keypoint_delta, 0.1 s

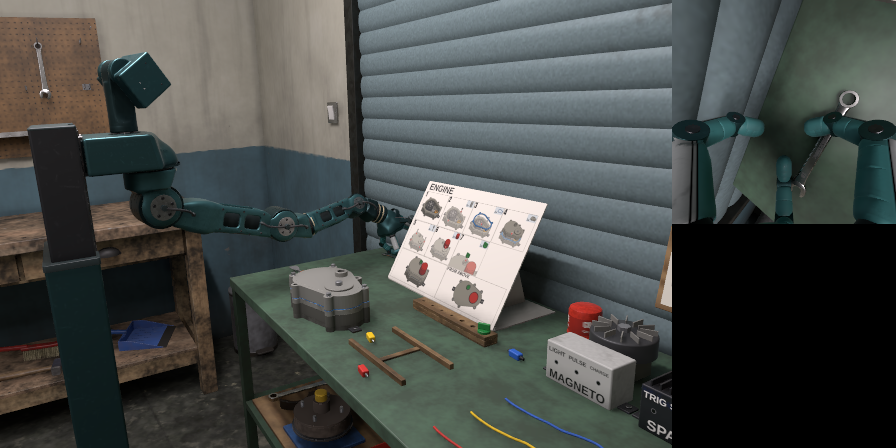R 200 511 1656, 44 89 12, -84 45 -30, 50, tips 0 -33 138, 29 17 138, -28 16 137. Base. Camera 520, -1 24 97, 100 5 0

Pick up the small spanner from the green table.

R492499498492510498480505494t500500500i500500499m500500500 B500500500
